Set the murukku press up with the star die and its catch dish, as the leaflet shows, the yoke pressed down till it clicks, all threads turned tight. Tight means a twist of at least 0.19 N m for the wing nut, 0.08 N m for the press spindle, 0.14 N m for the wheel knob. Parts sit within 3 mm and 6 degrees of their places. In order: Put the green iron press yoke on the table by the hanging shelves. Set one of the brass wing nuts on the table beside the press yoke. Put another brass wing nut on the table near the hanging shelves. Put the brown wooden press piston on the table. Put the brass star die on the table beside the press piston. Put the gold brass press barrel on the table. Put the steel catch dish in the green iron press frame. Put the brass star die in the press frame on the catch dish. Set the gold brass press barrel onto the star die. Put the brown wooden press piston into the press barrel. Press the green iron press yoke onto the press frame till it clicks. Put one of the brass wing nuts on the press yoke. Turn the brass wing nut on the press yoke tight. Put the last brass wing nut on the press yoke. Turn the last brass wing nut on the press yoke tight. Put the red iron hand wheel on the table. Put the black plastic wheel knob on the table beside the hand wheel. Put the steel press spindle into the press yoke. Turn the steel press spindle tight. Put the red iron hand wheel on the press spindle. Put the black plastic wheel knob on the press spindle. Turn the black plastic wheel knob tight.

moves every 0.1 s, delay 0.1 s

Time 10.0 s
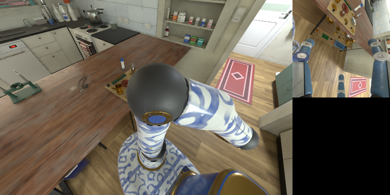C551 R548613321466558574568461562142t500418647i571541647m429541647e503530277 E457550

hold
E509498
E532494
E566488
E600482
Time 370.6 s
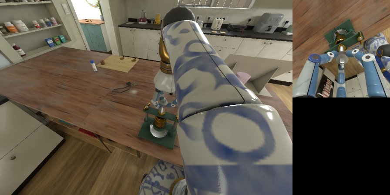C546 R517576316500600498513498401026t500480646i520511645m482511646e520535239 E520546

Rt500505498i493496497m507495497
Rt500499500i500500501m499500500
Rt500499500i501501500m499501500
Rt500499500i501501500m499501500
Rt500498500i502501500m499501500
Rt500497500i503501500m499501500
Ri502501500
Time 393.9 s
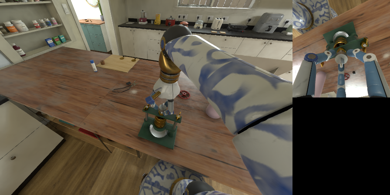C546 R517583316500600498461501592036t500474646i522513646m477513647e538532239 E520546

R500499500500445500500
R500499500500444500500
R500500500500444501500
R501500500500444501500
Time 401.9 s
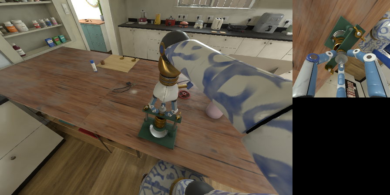C546 R517586316500600499476499403032t500478646i522513646m480512647e543531240 E520546

Rt500508497i489493496m512494495
Rt500517492i480488490m521489488
Rt500522488i475485485m526486483
R501499500500508500500t500518491i482489490m522489487
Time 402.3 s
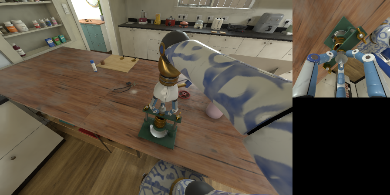C546 R517586316500600499482499402027t500479646i519511645m481510646e543531239 E520546

R501499500500519500500t500519490i480488488m523488486
R501499499499535500500t500520490i478487487m524486485
R501499499499549500500
R501500499499558500500
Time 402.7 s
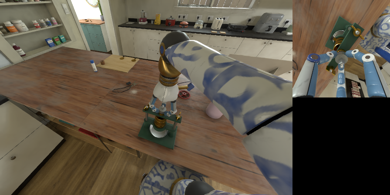C546 R517587316500600499449499414026t500480646i518511645m482510646e542531239 E520546

R501500499500561499500e494501497
R501500499499560499500
R501500499499560500500
R501500499499560500500
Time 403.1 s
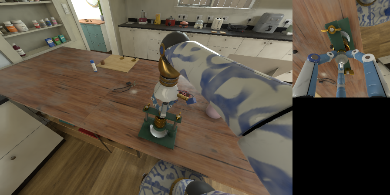C546 R518587316500600499404500473026t500480646i518511645m482510646e541531239 E520546

R500499498499560499500
R500500499499561499500
R500500499500560500500
R500499499500561500500
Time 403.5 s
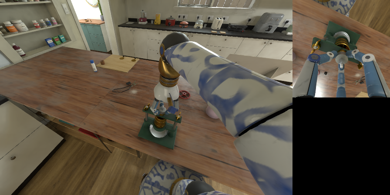C546 R518587315500600498418501557026t500480646i518511645m482510646e539532238 E520546

R500500499499560500500
R500500499499560500500
R500500499499560499500
R500500499499561499500
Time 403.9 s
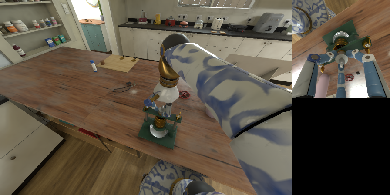C546 R517588315500600499502501600026t500480646i519511645m482510646e537532237 E520546

R500500500500560500500e491501498
R500500500500560500500
R500500500499561500500
R500499500499560500500
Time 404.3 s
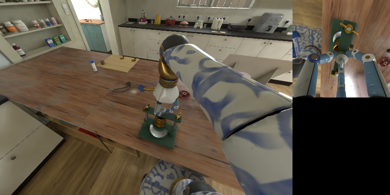C546 R517588315500600499578501563026t500480646i519511645m482510646e534532237 E520546

R500499500500560499500
R500499500500554499500t500517492i481491490m518486489
R500499501500545500500t500514493i483495492m513486491
R500499501500530500500t500515493i480497491m512483491
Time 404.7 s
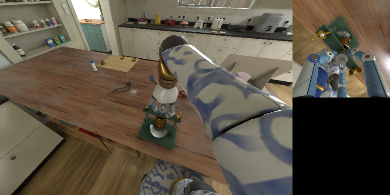C546 R517588315500600499600500495026t500480646i522507645m485514645e531533236 E520546

R500499501500514500500t500517492i476499490m512478489
Rt500519490i473499488m514474486
Rt500520489i472499487m515473485
Ri472500488m515472485
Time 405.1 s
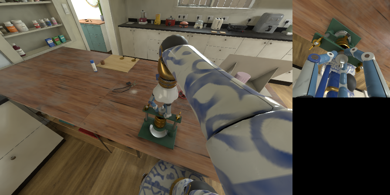C546 R517588316500600499595500469026t500480646i521504644m487516645e530533236 E520546

Ri472501488m515471485
Ri472502488m514470484
R501498500t501519490i471503488m514469484
hold
Rt501520490i471505488m513468484
hold
Rt501520489i471506487m513468483
Rt501514493i479501491m513478488
Rt500504498i494500498m504494498
Rt500499500i501500500m500501500
Rt500499500i501501500m499501500
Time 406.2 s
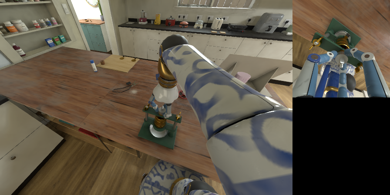C546 R517588316500600499595500470027t500480646i521505645m485515646e530533236 E520546

Rt500499500i501501500m498500500
R500499500t500498500i501502500m498500500
Rt500494500i505505501m493502500
Rt500493500i504507501m492500500
